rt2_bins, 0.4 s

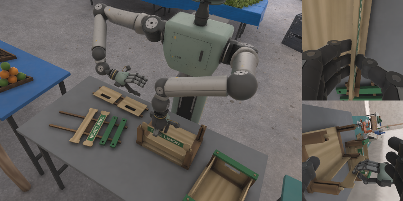R 277 -191 1047, -16 94 -29, 11 31 94, 99, tips 0 -59 145, 23 58 147, 0 58 147, -23 58 147. L 426 16 968, -15 1 -99, 99 -4 -15, 0, tips 0 11 144, 23 -7 146, 0 -7 146, -23 -6 146. Base. Camera 1062 263 1827, -65 -32 -69, -49 87 6

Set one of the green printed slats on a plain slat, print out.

0 128 128 128 128 128 128 53 128 128 128 128 128 128 128 128 128 128 128 128 128 128 125 128 128 128 255 128 128 128 128 128 128 128 128 128 128 128 128 128 128 128
